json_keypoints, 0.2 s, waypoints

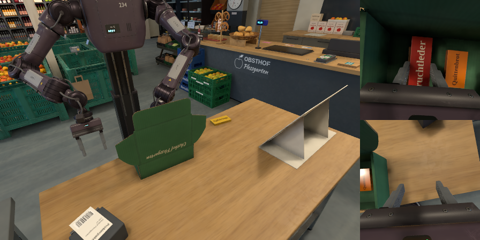R 463 -272 930, 37 -1 -93, -1 -100 0, 69. L 499 41 817, 38 -1 -93, -1 -100 0, 44. Base. Camera 1169 -241 1427, -75 39 -53, 49 87 -5
{"right": {"points": [418.6, -271.3, 1041.2, 464.0, -227.4, 929.9, 462.8, -316.5, 929.9]}, "left": {"points": [453.7, 42.0, 928.4, 498.6, 9.4, 817.3, 499.3, 73.3, 817.2]}, "base": [0.0, 0.0, 0.000]}

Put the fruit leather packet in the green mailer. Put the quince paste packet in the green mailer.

{"right": {"points": [418.4, -271.1, 1041.2, 463.9, -227.4, 929.9, 462.7, -316.5, 930.1]}, "left": {"points": [453.4, 43.1, 928.5, 498.2, 0.6, 817.4, 499.1, 84.5, 817.3]}}
